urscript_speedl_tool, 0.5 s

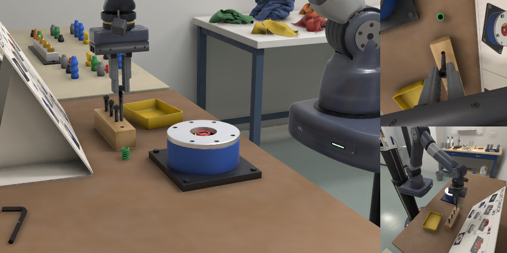R -141 336 1229, 0 100 0, -92 0 -40, 12. Base. Camera 1329, 0 33 95, 100 0 0

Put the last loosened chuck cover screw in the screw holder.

speedl(in_tool([0.001, -0.002, 0.069, 0.00, 0.00, 0.00]), a=5)
rq_move(255)
set_base([0.000, 0.000, 0.000])
